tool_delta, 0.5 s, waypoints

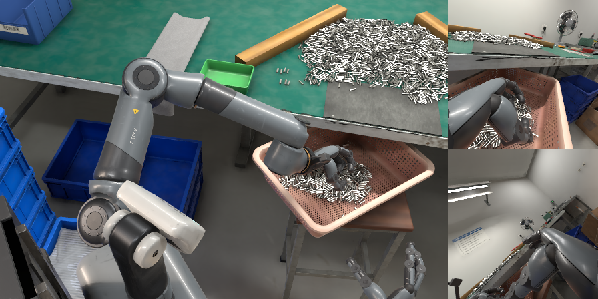R 312 789 436, -8 -5 100, 94 -33 6, 96, tips 17 -13 122, 29 106 124, 6 107 125, -18 107 121. L 311 864 698, 66 70 -28, -40 0 -92, 17, tips 17 -24 109, 26 -70 109, 6 -44 75, -13 -40 67. Camera 1521, 0 73 68, 100 0 0

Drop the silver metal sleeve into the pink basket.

R500500500 L545499426500500500507t500505499i500495500m500500500r500500500
